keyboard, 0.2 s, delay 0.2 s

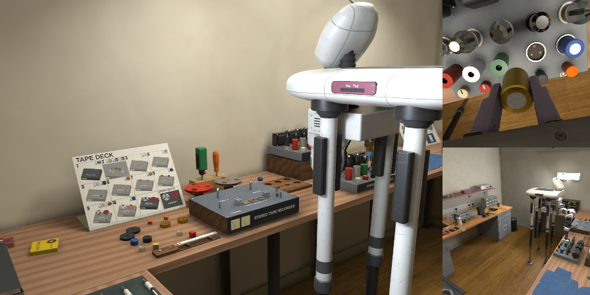R 714 406 1908, 0 100 0, 85 0 53, 34. Base. Camera 610, -1 21 98, 100 3 0

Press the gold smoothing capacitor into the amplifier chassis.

> x10 B 0 -16 0.0
